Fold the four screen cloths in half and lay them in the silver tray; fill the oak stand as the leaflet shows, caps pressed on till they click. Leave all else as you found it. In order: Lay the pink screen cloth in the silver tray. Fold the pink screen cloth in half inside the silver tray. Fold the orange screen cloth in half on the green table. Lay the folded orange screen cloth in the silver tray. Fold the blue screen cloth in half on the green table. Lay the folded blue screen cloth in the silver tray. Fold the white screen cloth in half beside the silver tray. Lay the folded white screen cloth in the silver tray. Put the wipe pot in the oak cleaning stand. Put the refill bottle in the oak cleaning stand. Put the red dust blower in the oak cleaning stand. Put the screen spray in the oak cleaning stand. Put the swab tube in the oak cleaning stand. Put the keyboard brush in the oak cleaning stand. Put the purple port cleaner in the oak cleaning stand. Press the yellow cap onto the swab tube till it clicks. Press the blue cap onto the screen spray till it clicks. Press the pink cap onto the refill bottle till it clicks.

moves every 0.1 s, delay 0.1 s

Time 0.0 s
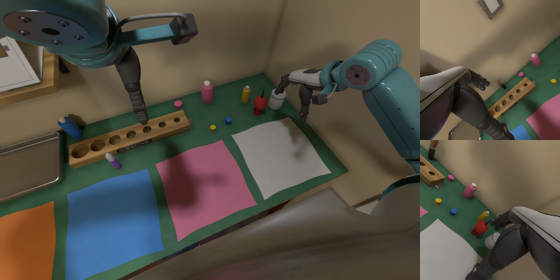C558 R557606346500600500461500592096t515488623i521606624m504606625e608587272 L466561310500600500539500408096t515512623i521394624m504394625e405512267 E477557

hold
E508501
E528502
E558504
E590506
E618509
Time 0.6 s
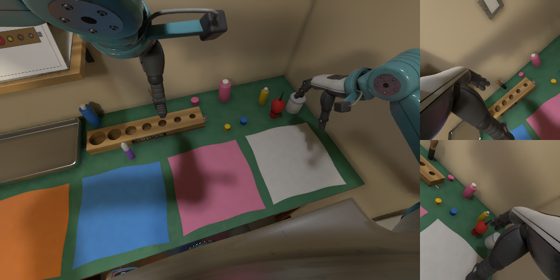C558 R574606335500600500476500597096t515488623i521606624m504606625e613587255 L479561315500600500524500403096t515512623i521394624m504394625e412512281 E486558

E638510
E649511
E649511
E640511
E621509
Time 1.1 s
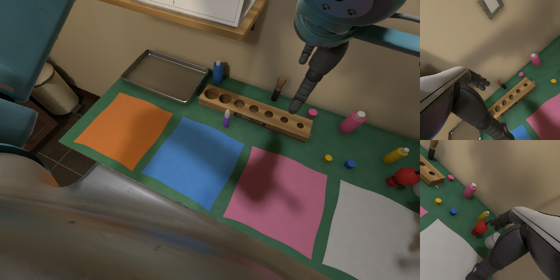C562 R626605254500600500550500586096t515488623i521606624m504606625e598586169 L543560305500600500450500414096t515512623i521394624m504394625e472511328 E530561

E595507
E561504
hold
hold
hold
